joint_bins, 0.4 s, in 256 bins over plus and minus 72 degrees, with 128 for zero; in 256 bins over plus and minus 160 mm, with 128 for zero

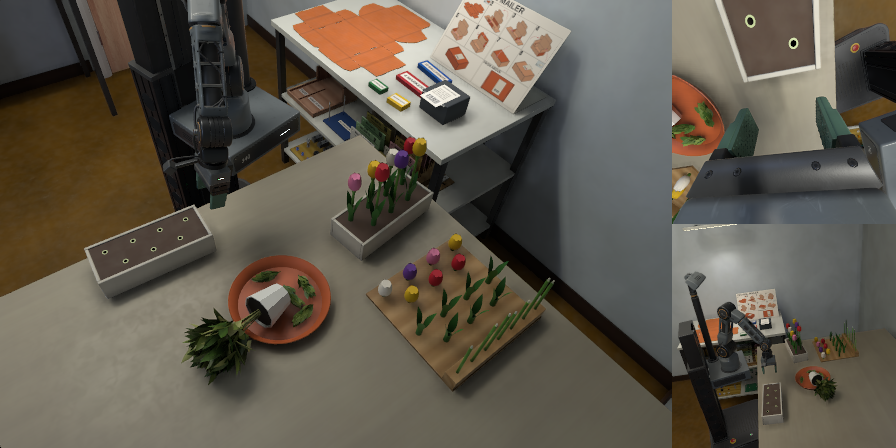R joints 43 9 129 -17 38 77, 297 -265 149, -6 -20 -98, -96 29 0, 72. Torso joints 442. Base. Camera 1052 -730 1058, -38 51 -77, 76 65 5

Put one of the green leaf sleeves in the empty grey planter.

128 128 128 128 128 128 195 157 128 128 128
